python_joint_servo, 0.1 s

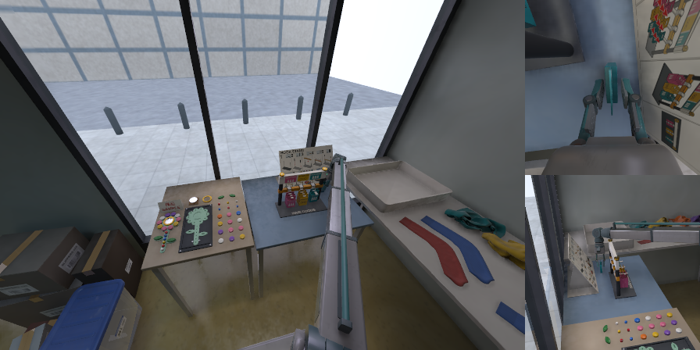R joints 33 85 264 264 13 -92 -116, 881 -481 10, 3 26 -97, 99 -13 0, 28. Torso joints 619. Base. Camera 40 151 823, 78 -17 -60, -22 -98 0
arm.servo_j([0.579, 1.491, 0.264, 0.264, 0.233, -1.607, -2.025])
arm.gripper.move(0.028)
torso.move(0.619)
base.move(0.000, 0.000, 0.000)

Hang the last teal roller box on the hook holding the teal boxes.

arm.gripper.move(0.014)
